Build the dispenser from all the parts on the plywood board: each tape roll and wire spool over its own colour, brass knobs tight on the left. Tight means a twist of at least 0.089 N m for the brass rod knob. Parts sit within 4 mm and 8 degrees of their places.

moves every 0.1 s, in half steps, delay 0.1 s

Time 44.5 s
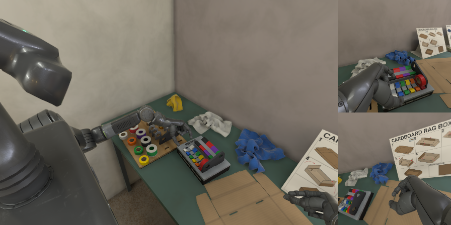C537 R593632322447562558584526548004t515533624i516560625m506544574r490540566l479539560e553623222 L513651406539581456415513449038t515489624i515417626m506457574r490460565l479461559e402633387

L400500596516494522500
L400510596518494524500
L402520594518494524500
L408534588518494524500
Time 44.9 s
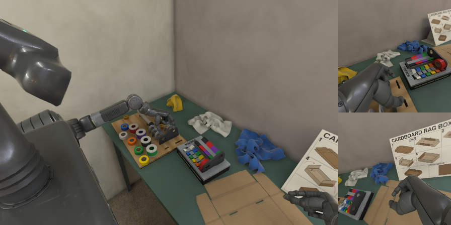C537 R593632322447562558584526548004t515533624i516560625m506544574r490540566l479539560e553623222 L493653425527590467416506447038t515489624i515417626m506457574r490460566l479461559e392623391

L418544578518494524500
L438544558514496520500
L460536538510496514500
L478522520506498508500
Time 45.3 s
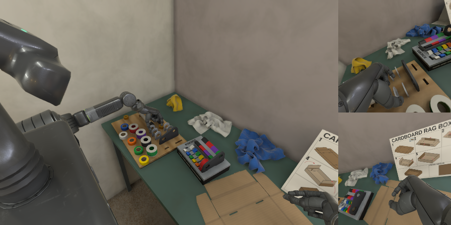C537 R593632322447562558584526548004t515533624i516560625m506544574r490540566l479539560e553623222 L479662438516596476417500444038t515489624i515417626m506457574r490460566l479461559e388619392

L490512508504498506500
L496504502
hold
hold
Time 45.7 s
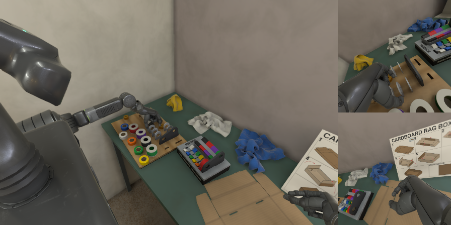C537 R593632322447562558584526548004t515533624i516560625m506544574r490540566l479539560e553623222 L478664440513597478418498443038t515489624i515417626m506457574r490460566l479461559e388619392

hold
hold
L502498498
L504498496
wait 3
L498510498502502498500t500498500i500502500
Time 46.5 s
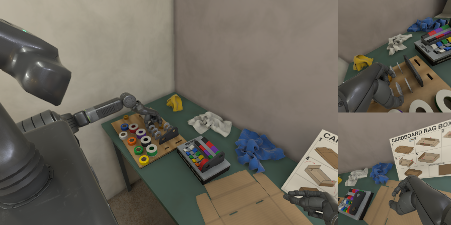C537 R593632322447562558584526548004t515533624i516560625m506544574r490540566l479539560e553623222 L478664439513597478418498443038t515489624i515417626m506457574r490460566l479461559e388619392

L498522500
L498530498t501495500i501505500m500500498r500500498l500500498
L500528500t500501500i500499500m500500501r500500501l501500500
L500518498t500496500i500504500m500500499r500500499l501500500
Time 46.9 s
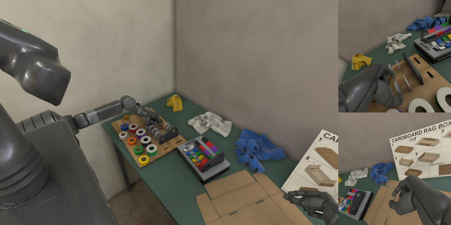C537 R593632322447562558584526548004t515533624i516560625m506544574r490540566l479539560e553623222 L478669439514597478417499444033t515486625i515420626m506457573r490460565l479461558e388621391

Lt500500499i500500499m500500501r500500501l500500501
Lt500499500i500501500
Lt500501500m500500501
Li500499500
Lt500495500i500505500
hold
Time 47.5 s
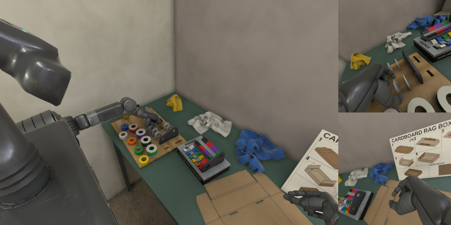C537 R593632322447562558584526548004t515533624i516560625m506544574r490540566l479539560e553623222 L478670439514597479417500444032t515485624i515421626m506457574r490460566l478461559e389622391

Lt500495500i500505500
Lt500496500i500506500
Lt500496500i500506500
Lt500499500i500502500
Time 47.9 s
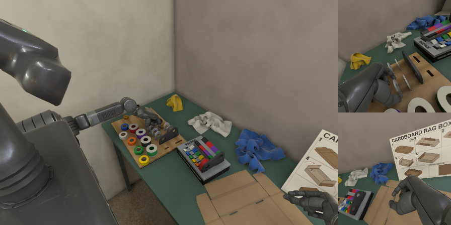C537 R593632322447562558584526548004t515533624i516560625m506544574r490540566l479539560e553623222 L478670439514597479417500444025t515481625i515427626m506457574r490460566l478461559e389622391

Lt500495499i500505499m500500498r500500499l501500499
Lm500500497r500500497l501500497
L500484500t500493499i500507499m500500497
L500460500i501506499m500500497r500500497
L506426494m500500497r500500497l500499498
L518394482t501494499m500500497r500499498
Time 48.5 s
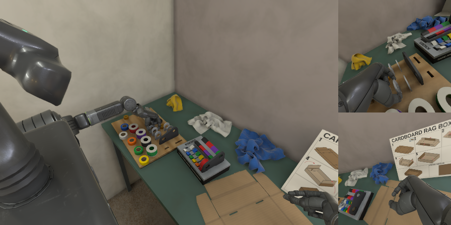C537 R593632322447562558584526548004t515533624i516560625m506544574r490540566l479539560e553623222 L478666439514597479417500444024t515480624i515427626m507456570r490460562l479461557e388619392

L536380464500502500500
L556386444
L578410422500504500500
L596440406r500499499l500500499
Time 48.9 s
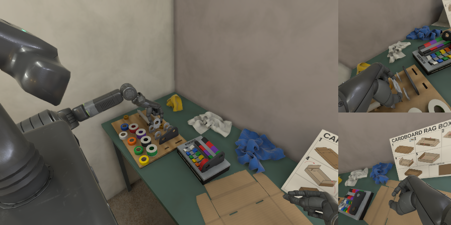C537 R593632322448562558584526548004t515533624i516560625m506544574r490540566l479539560e553623222 L486644432514597479417500445024t515480624i515427626m507456568r490459561l479460555e391615397

L606466398500504500500
L608482394
L608492394498504498500
L608500392498504498500
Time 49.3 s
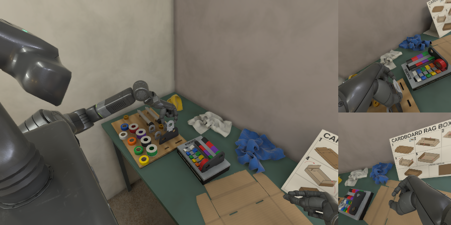C537 R593632322447562558584526548004t515533624i516560625m506544574r490540566l479539560e553623222 L507638412513597479416500446024t515480624i515427626m507456568r490458560l478460554e410622399

L608508394500504498500
L606516394500504498500
L592534408
L568554430500502500500
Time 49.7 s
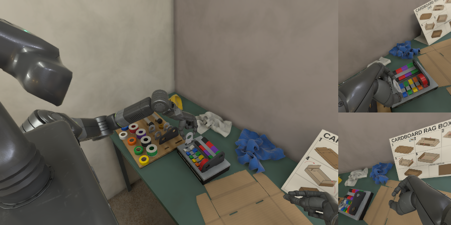C537 R593632322447562558584526548004t515533624i516560625m506544574r490540566l479539560e553623222 L528640391513597478414500449024t515480624i515427626m507456568r490458560l478460554e431629394

L544562454500502500500
L528558470
L516546480
L508538486
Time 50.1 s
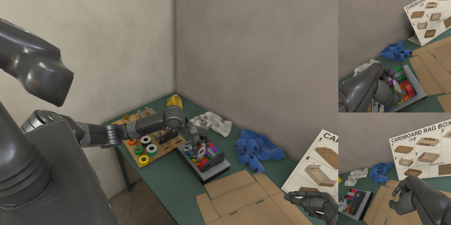C537 R593632322447562558584526548004t515533624i516560625m506544574r490540566l479539560e553623222 L537652382512597477413499450024t515480624i515427626m507456568r490458560l478460554e436634388

L504526492
L502516496
L500510498
hold
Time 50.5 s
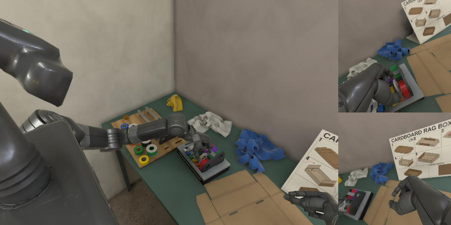C537 R593632322447562558584526548004t515533624i516560625m506544574r490540566l479539560e553623222 L539657381513597477414500450024t515480624i515427626m507456568r490458560l478460554e436635386

hold
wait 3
L496498502
L494498502
hold
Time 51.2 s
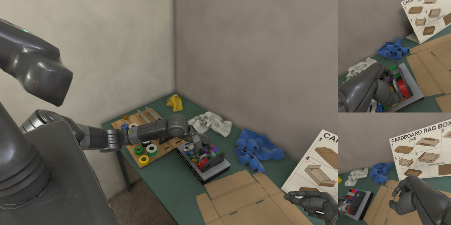C537 R593632322447562558584526548004t515533624i516560625m506544574r490540566l479539560e553623222 L539658381513597477414500450024t515480624i515427626m507456568r490458560l478460554e436635386

hold
hold
L498500498502502500500
L500504494
L500508494502502500500
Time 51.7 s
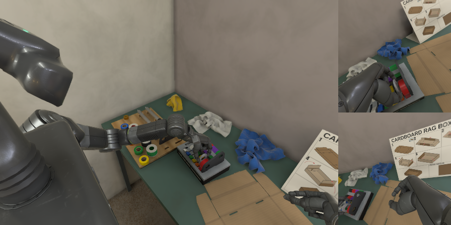C537 R593632322447562558584526548004t515533624i516560625m506544574r490540566l479539560e553623222 L538658381513597478413500451024t515480624i515427626m507456568r490458560l478460554e436636386

L498510496
L498510500
L498510500
L498506500
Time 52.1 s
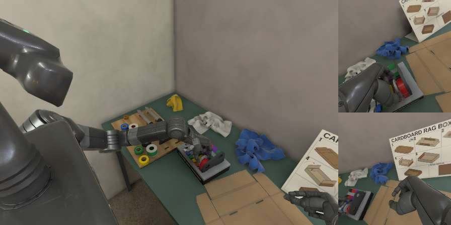C537 R593632322447562558584526548004t515533624i516560625m506544574r490540566l479539560e553623222 L539660380512597478413500451024t515480624i515427626m507456568r490458560l478460554e435636385

hold
hold
L496500500t499496499i500505499
L496504500t500499500i500502500
L496504500t500501500i500499500
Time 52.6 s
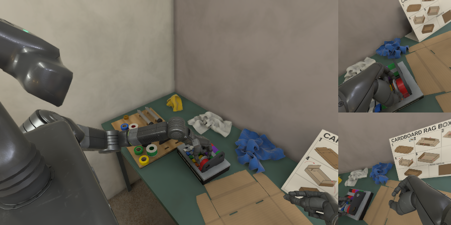C537 R593632322447562558584526548004t515533624i516560625m506544574r490540566l479539560e553623222 L539661380512597478413500451024t515481624i515427625m507456568r490458560l478460554e435636385

L498504500i500498500
Lt500502500i500498500
L498496500t500503500i500498500
L496472502t500506500i500494500m500500501r500500501l500500501
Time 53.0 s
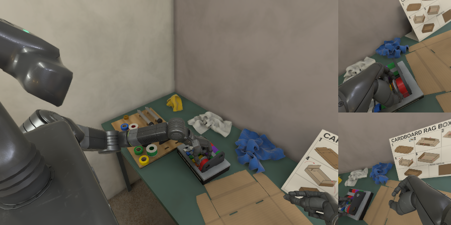C537 R593632322447562558584526548004t515533624i516560625m506544574r490540566l479539560e553623222 L539662380512597478413500451027t515482624i515425626m507456568r490458560l478460554e435637385

L496444506t500507500i500492500m500500504r500500502l500500502
L504406510m500500505
L510380512m500500504r500500502l500500502
L512360512502502498500m500500503r500500502
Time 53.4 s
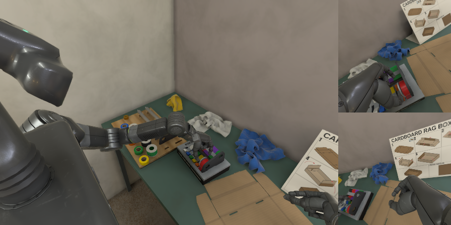C537 R593632322447562558584526548004t515533624i516560625m506544574r490540566l479539560e553623222 L539649382513597478413500451037t515489624i515418626m507457572r490458562l478460556e440632389

L502358518504504500500l500500502
L466374532512512500500r500500502
L424396550520518500500
L388428562526522500500r500501501
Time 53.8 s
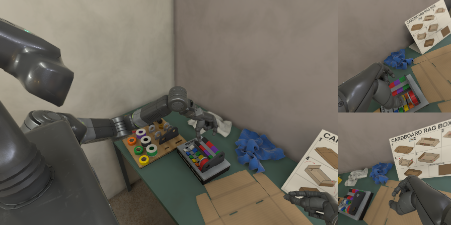C537 R594632322447562558584526548004t515533624i516560625m506544574r490540566l479539560e553623222 L537624387512598483411503455038t515490624i515417626m507457574r490458564l478460558e443621397

L372452566528524500500r500501501l501501501
L364472566528526500500
L364482564530528500500r500501501
L364492564530526502500
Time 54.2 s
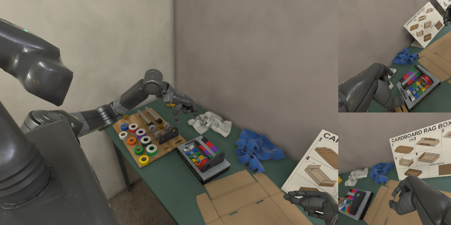C537 R593632322447562558584526548004t515533624i516560625m506544574r490540566l479539560e553623222 L512615400511599500405511472038t515490624i515417626m507457574r490459565l479461559e417615404

L366498562530526502500
L384504550526522502500e334426478
L406508538522520500500e372448466
L424510530520518502500e418502456
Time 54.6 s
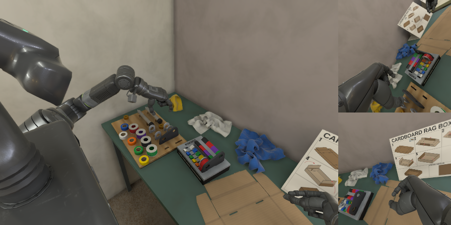C537 R593632322447562558584526548004t515533624i516560625m506544574r490540566l479539560e553623222 L488615412512598518401514490038t515490624i515417626m507457574r490460566l479461559e386603401

L418522534522520502500e446570432
L402538540528522502500e454598408
L388560542534526502500
L384584538538530502500
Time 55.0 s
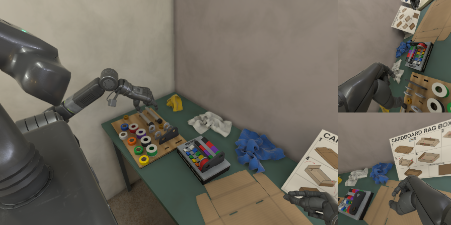C537 R593632322447562558584526548004t515533624i516560625m506544574r490540566l479539560e553623222 L471620420516593532401514507038t515490624i515417626m507457574r490460566l479461559e375618384

L394606528540530502500
L410626518540530502500
L432636506538528504500
L452640498534526504500
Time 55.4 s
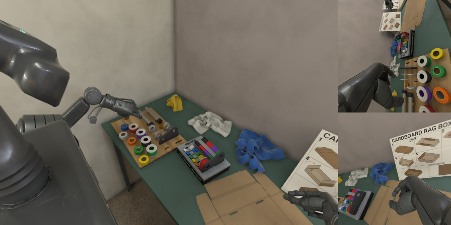C537 R593632322448562558584526548004t515533624i516560625m506544574r490540566l479539560e553623222 L452641425525582551405509530038t515490624i515417626m507457574r490460566l479461559e368631358

L468634492530524502500
L482604492522518502500
L492572492514512502500
L498540496508506502500
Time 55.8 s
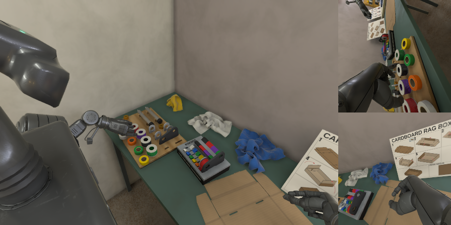C537 R593632322448562558584526548004t515533624i516560625m506544574r490540566l479539560e553623222 L446664425532572561410502544038t515490624i515417626m507457574r490460566l479461559e368635345

L500520498504504500500
L500506498
L500500500500500500500
Le506504496
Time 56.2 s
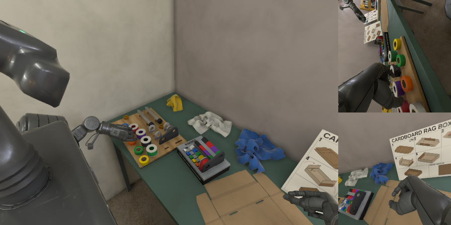C537 R593632322448562558584526548004t515533624i516560625m506544574r490540566l479539560e553623222 L446668424533571562412500547038t515490624i515417626m507457574r490460566l479461559e369636344

hold
L502500500
hold
L502512500
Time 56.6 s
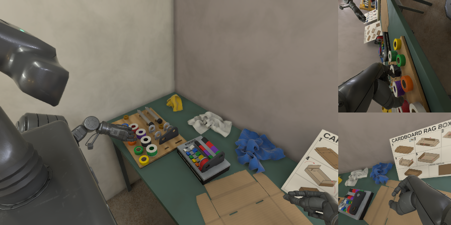C537 R593632322448562558584526548004t515533624i516560625m506544574r490540566l479539560e553623222 L446668424533571563411500546038t515490624i515417626m507457574r490460566l479461559e370636343

L502526500
L502538500
L502538500
L500528500
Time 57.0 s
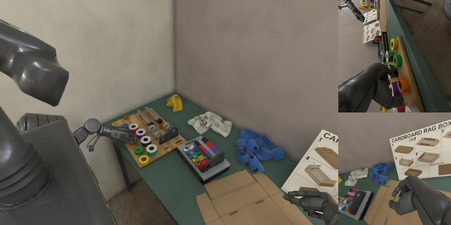C537 R593632322448562558584526548004t515533624i516560625m506544574r490540566l479539560e553623222 L446674424533571563411500546038t515490624i515417626m507457574r490460566l479461559e371638342

hold
hold
hold
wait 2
L504500502
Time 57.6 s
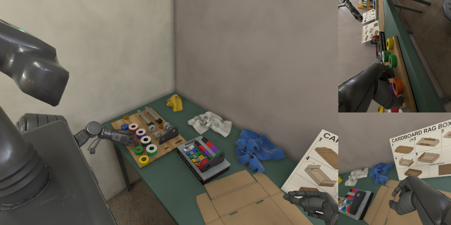C537 R593632322448562558584526548004t515533624i516560625m506544574r490540566l479539560e553623222 L446676424533571563411500546038t515490624i515417626m507457574r490460566l479461559e372638342

hold
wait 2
Lt500495500i500504500
hold
Lt500495500i500504500
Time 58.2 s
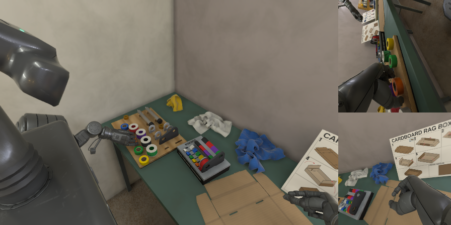C537 R593632322448562558584526548004t515533624i516560625m506544574r490540566l479539560e553623222 L446676424533571563411500546035t515488624i515419626m507457574r490460566l479461559e372638342

Lt500496500i500505500
Lt500496500i500505500
Li500506500
Lt501496500i501505499
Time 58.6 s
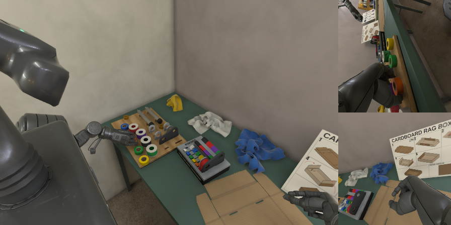C537 R593632322448562558584526548004t515533624i516560625m506544574r490540566l479539560e553623222 L446676424533571563411500546029t515484624i515424626m507457574r490460566l479461559e372638342

Lt501489499i501511498m500500497r500500498l500500498
Lt501482497i502516496r500500497
Lm500500497l501500497
L502490500t501481497i502517497m500500497r500500497
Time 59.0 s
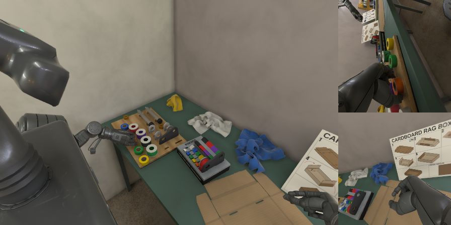C537 R593632322448562558584526548004t515533624i516560625m506544574r490540566l479539560e553623222 L446676424533571563411500546028t515483624i515425625m507457571r490460563l479461557e372638342

L504466500498500500500m500500497r500500497l501499498
L510436498492496498500m500500497r500500497l500500498
L524402492480492498500
L546382484466486496500i502518496m500500497r500500497l500500498
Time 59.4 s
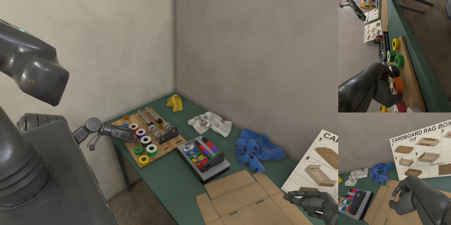C537 R593632322448562558584526548004t515533624i516560625m506544574r490540566l479539560e553623222 L448666423532574559410504544027t515483625i515425625m507457568r491460560l479461555e370636345

L572382476454482494500
L596404468444478492500e536498592
L618430458438476492500m500499497r499499498l500499498e560510594
L630456452438476492500e578518584
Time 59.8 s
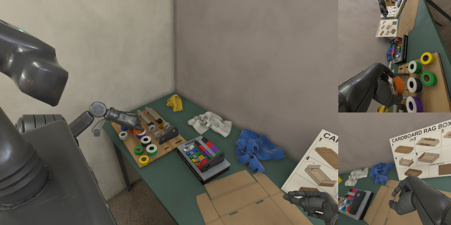C537 R593632322448562558584526548004t515533624i516560625m506544574r490540566l479539560e553623222 L465647416529589534406520527027t515483625i515425625m507456565r490460558l479460553e375635363

L636474448440476492500e592524568
L638484448440476492500m500499499r500498499l500499499e606532550
L638494448440476492500
L640500446440476490500
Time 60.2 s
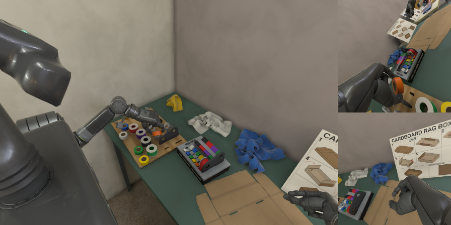C537 R593632322448562558584526548004t515533624i516560625m506544574r490540566l479539560e553623222 L492644405530595501405530502028t515483625i515425625m507455563r490458556l478459551e395640374

L638506446440476490500
L636514446440476490500e624542472
L632524448438476490500e618538454
L618540452438476490500e602534440
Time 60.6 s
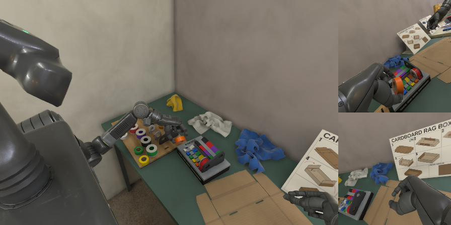C537 R593632322447562558584526548004t515533624i516560625m506544574r490540566l479539560e553623222 L519646394537588469408530474028t515483625i515425625m507455562r490458556l478458551e418647370

L596564462440476492500e572528434
L570580470450480492500e536520450
L542576478466486494500e508510472
L520558486482492496500
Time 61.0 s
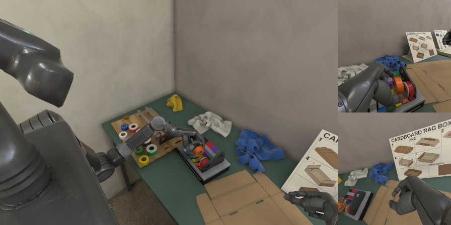C537 R594632322447562558584526548004t515533624i516560625m506544574r490540566l479539560e553623222 L535658387546572448414522454028t515483625i515425625m507455562r490458556l478458551e428651362

L506534492492494498500t502482496r500499499
L502516496
hold
hold
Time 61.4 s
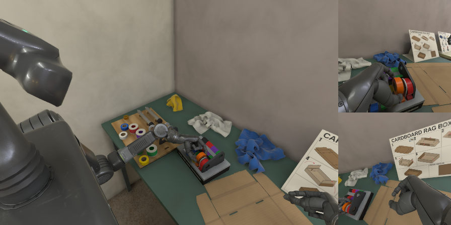C537 R593632322447562558584526548004t515533624i516560625m506544574r490540566l479539560e553623222 L536663386548569446415521451028t515483624i515425625m507455562r490457556l478458551e428652360

hold
hold
L496498498
L494498498
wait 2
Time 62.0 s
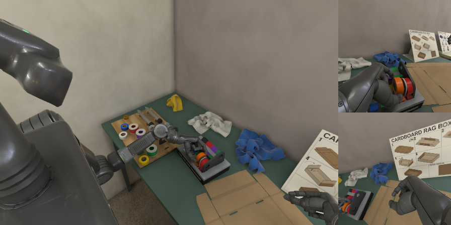C537 R593632322447562558584526548004t515533624i516560625m506544574r490540566l479539560e553623222 L536663386548569447415521451028t515483624i515425625m507455562r490457556l478458551e427652360

hold
L500504494498500500500
L500508490
L500510490498500498500
L500508496t503482497
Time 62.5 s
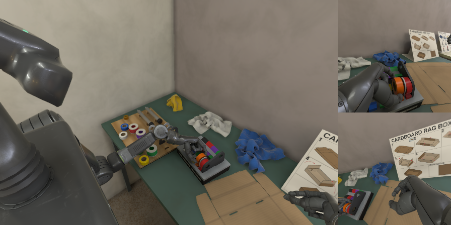C537 R593632322447562558584526548004t515533624i516560625m506544574r490540566l479539560e553623222 L536664384548569446415521451028t515483624i515425625m507455562r490457556l478458551e427652359

L498504498
L498500500
hold
hold
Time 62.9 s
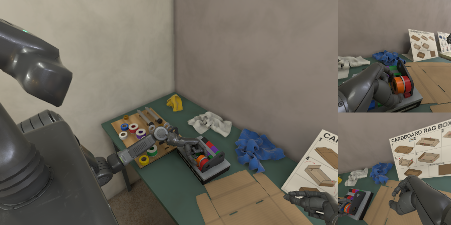C537 R593632322447562558584526548004t515533624i516560625m506544574r490540566l479539560e553623222 L536665384549568446416521451028t516483624i515425625m507455562r490457556l478458551e427652358

Lt501491499i501509499
L496500500502500498500t499500500i500500501
L496500500502500496500t500501500i500499500
Lt500502500i500499500
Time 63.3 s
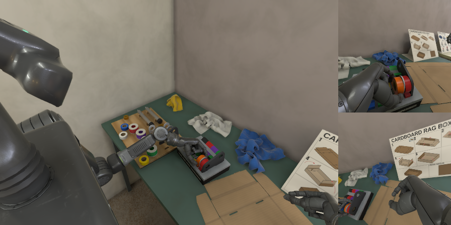C537 R593632322447562558584526548004t515533624i516560625m506544574r490540566l479539560e553623222 L536665384550568446416523451030t516484624i515423626m507455562r490457556l478458551e427652358

L498498500t500502500i500499499
L498494502t500503500i500498500
L492478510t499505500i500495500m500501504r500501504l500501503
L484458520502498500500t499504500m500502507r500501503
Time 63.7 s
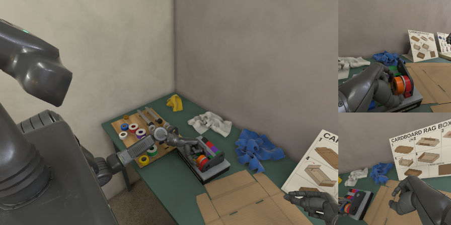C537 R593632322447562558584526548004t515533624i516560625m506544574r490540566l479539560e553623222 L536664384550568446416523451035t516487624i515420626m507455563r490457556l478459551e427652358

L474428530506498506500m500502507r500502507l501502506
L462410538508496512500m500500507r500501504l500501504
L440414558512496518500r500500504l500500503
L418436574514494524500m500500503r500500502l500500502
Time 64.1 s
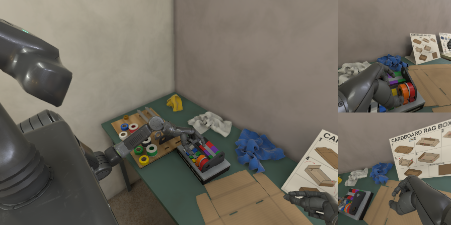C537 R593632322447562558584526548004t515533624i516560625m506544574r490540566l479539560e553623222 L528650392546574451416520450038t515490624i515417626m507456572r490459563l478460557e424649367

L404462584516494524500m500500502r500500502e452468562
L398478588516494524500r500500502e446466552
L398492588516496524500r500500502l501500501e442466546
L398502588516494524500r500501501e440462542
